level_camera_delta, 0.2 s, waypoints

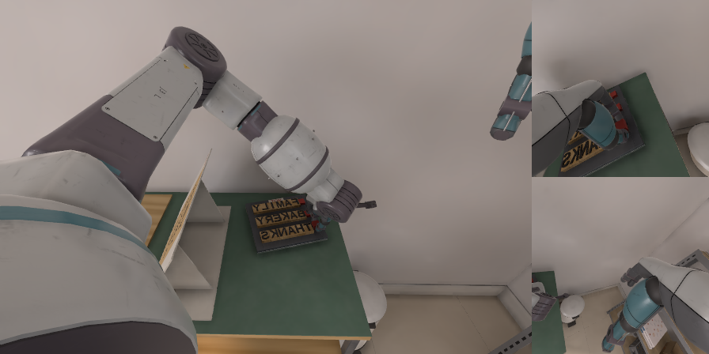R 324 119 302, 0 100 0, 75 0 66, 119, tips 21 -14 152, 30 130 154, 6 130 155. L 172 622 568, -1 100 4, 24 4 -97, 8, tips 22 -39 153, 23 -79 155, 9 -56 78. Base. Camera 1493, 0 60 80, 100 0 0

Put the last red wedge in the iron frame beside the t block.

R500499499500500500500t500500500m500500500 L500505500500500500503t500502500i500498500m500500500 B500500500
